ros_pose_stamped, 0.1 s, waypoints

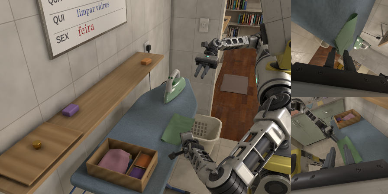R 352 -181 1141, 23 83 -51, 96 -27 0, 24. L 370 57 907, 35 -81 -47, 34 -36 87, 22. Base. Camera 236 941 1653, 30 -81 -50, -94 -33 -2
right_pose: {position: {x: 0.3518, y: -0.1814, z: 1.1409}, orientation: {x: -0.691, y: -0.525, z: -0.396, w: 0.300}}
right_gripper: {position: 0.0238}
left_pose: {position: {x: 0.3701, y: 0.0567, z: 0.9069}, orientation: {x: 0.821, y: 0.244, z: 0.062, w: 0.512}}
left_gripper: {position: 0.0223}
base: {forward: 0.0000, left: 0.0000, turn_left: 0.000}

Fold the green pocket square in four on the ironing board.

right_pose: {position: {x: 0.3523, y: -0.1815, z: 1.1410}, orientation: {x: -0.688, y: -0.532, z: -0.394, w: 0.298}}
left_pose: {position: {x: 0.3715, y: 0.0566, z: 0.9069}, orientation: {x: 0.807, y: 0.289, z: 0.035, w: 0.513}}
